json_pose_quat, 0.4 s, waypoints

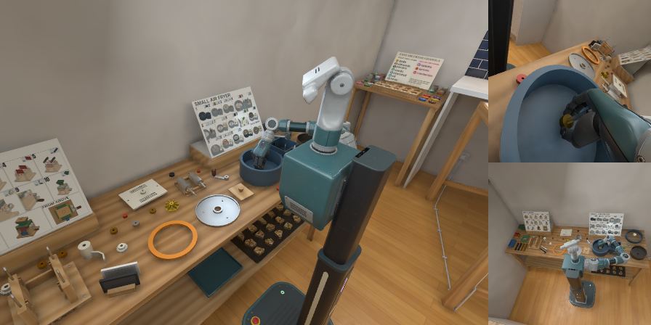R 457 -221 55, 0 2 -100, -18 98 2, 20, tips 15 28 124, 24 63 125, 6 63 125, -10 43 56, -22 42 51. Base. Camera -238 648 815, 57 -61 -55, -70 -71 5
{"arm": {"position": [0.457, -0.221, 0.055], "rotation": [0.002, 0.091, -0.996, -0.009], "gripper": 0.020, "thumb": [0.015, 0.028, 0.124], "index": [0.024, 0.063, 0.125], "middle": [0.006, 0.063, 0.125], "ring": [-0.010, 0.043, 0.056], "little": [-0.022, 0.042, 0.051]}, "base": [0.000, 0.000, 0.000]}

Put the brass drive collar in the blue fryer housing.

{"arm": {"gripper": 0.018, "thumb": [0.015, 0.027, 0.124], "ring": [-0.010, 0.043, 0.055], "little": [-0.021, 0.042, 0.051]}}
